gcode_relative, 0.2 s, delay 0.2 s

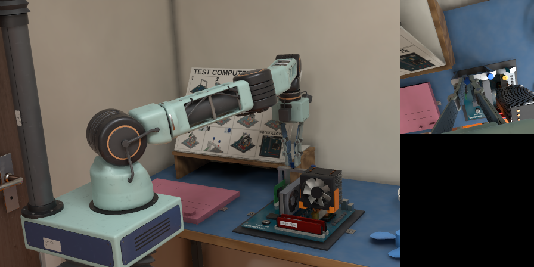R 699 -76 124, 1 0 -100, 6 -100 0, 14. Base. Camera -940 -894 726, 79 55 -27, 55 -83 -8

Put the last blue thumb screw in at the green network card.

G91 G1 X0.0 Y0.0 Z0.0 A0.2 B-0.2 C-23.6 S9.3
